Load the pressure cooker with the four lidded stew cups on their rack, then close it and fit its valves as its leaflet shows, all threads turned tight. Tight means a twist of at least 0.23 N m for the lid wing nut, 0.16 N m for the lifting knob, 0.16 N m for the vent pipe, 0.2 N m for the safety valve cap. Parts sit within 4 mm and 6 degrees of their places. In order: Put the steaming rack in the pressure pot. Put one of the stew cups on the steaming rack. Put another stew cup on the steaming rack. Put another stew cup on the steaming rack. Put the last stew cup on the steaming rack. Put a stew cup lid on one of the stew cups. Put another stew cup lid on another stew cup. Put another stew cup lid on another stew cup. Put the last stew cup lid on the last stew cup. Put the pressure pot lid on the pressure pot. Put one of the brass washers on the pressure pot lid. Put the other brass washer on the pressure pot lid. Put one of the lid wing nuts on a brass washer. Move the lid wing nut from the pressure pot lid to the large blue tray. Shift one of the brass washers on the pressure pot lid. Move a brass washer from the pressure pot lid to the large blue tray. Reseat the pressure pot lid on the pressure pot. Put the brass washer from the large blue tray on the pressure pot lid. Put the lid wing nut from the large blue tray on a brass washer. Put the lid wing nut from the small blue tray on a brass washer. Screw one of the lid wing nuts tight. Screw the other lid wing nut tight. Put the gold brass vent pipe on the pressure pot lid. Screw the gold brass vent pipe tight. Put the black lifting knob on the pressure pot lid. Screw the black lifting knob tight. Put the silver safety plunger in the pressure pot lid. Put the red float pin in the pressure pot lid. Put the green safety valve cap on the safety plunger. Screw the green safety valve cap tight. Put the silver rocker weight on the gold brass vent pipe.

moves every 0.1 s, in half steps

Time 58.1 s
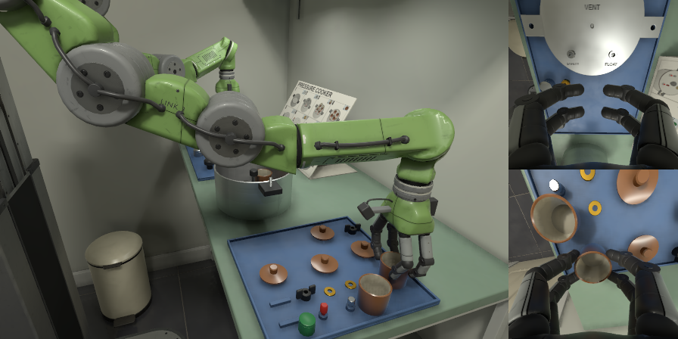C524 R569601369500600500483500599037t519474646i518526646m482527646r482472646e491532361 L473579561500600500595500530024t518520631i518480631m482480631r482520631e430527497

R498470496
R498470496
R497476499
R497486499
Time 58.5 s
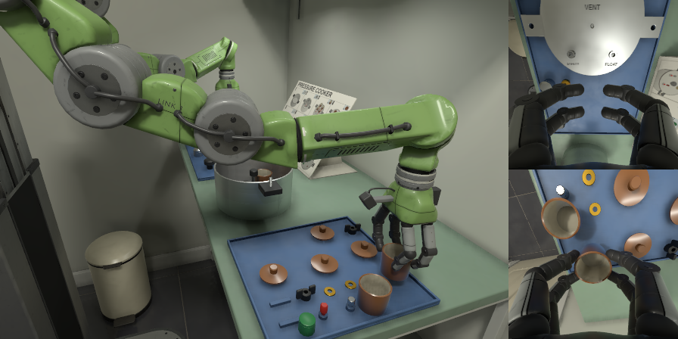C524 R569595369500600500483500599037t519474646i518526646m482527646r482472646e491531360 L473579561500600500595500530024t518520631i518480631m482480631r482520631e430527497

hold
hold
hold
R489490511500502500500
R479482528500506500500
